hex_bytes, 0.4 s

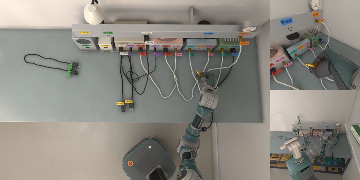R 368 1130 237, -35 81 47, 87 9 49, 3, tips 21 33 124, 16 58 126, 7 45 62, -10 43 56, -22 42 51. Base. Camera 2125, 0 99 13, 100 0 0

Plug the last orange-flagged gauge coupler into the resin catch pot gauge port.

8819D19E166285DB25FFF7F781D7F47FF7E67F3800800800800800800800800800800800800
